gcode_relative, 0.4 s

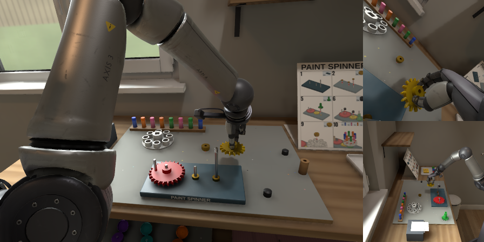R 326 -526 105, 0 0 -100, 81 -59 0, 19, tips 13 23 104, 20 54 105, 6 54 105, -8 36 47. Base. Camera -146 -245 435, 87 -25 -43, -30 -95 -6

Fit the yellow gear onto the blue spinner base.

G91 G1 X9.3 Y78.1 Z0.7 A0.0 B0.0 C0.6 S3.3
M100 (thumb) 0.6 2.1 -0.9
M100 (index) 0.0 -1.0 -1.0
M100 (middle) -1.0 0.0 -1.0
